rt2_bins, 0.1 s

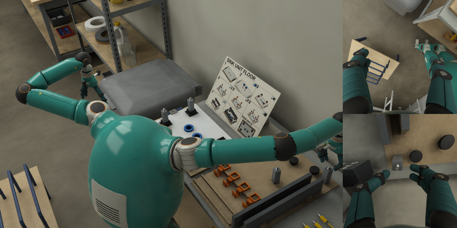R 425 -665 979, 1 0 -100, 51 86 1, 43, tips 0 -30 146, 12 29 146, -12 29 147. L 221 454 1076, 0 0 -100, 0 -100 0, 126, tips 0 75 145, 12 -74 147, -12 -74 147. Base. Camera -737 -761 2158, 61 47 -64, 54 -83 -9

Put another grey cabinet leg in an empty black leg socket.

0 128 128 128 128 128 128 168 128 128 128 128 128 128 128 128 128 128 128 128 128 128 128 0 128 128 128 128 128 128 128 128 128 128 128 128
